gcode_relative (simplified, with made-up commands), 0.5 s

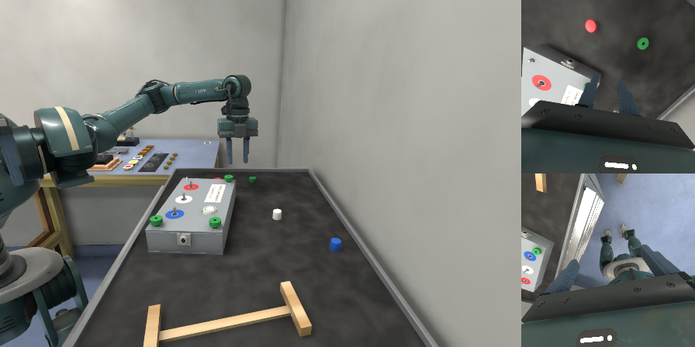R 284 51 1300, 0 0 -100, 0 -100 0, 110. L 189 606 1196, 0 1 -100, 49 87 1, 36. Base. Camera 778 105 1457, -65 66 -37, 70 71 3

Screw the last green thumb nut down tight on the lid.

T2 G91 G1 X-23.9 Y70.4 Z-10.1 A-0.2 B-0.9 C47.0 S35.8
